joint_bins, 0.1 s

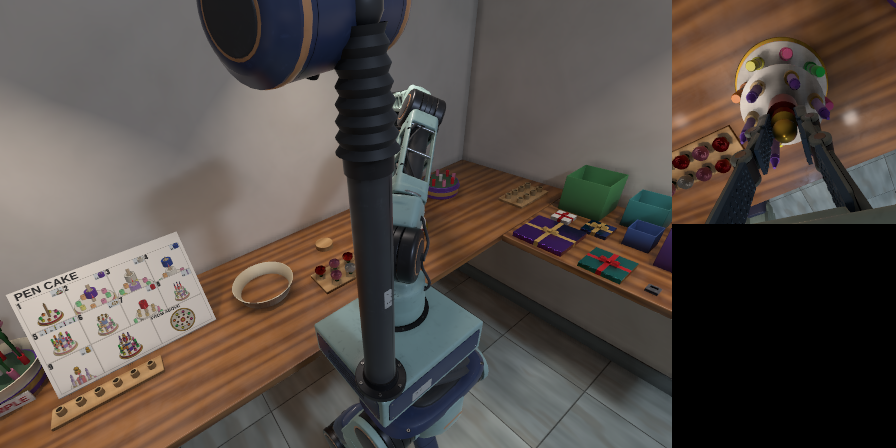R joints 60 55 33 54 -29 77 -21, 486 -470 226, 0 -3 -100, -21 -98 3, 28. Torso joints 377. Base. Camera -355 355 773, 72 -44 -53, -57 -81 -11

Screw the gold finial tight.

124 127 119 127 135 127 165 29 128 128 128 128
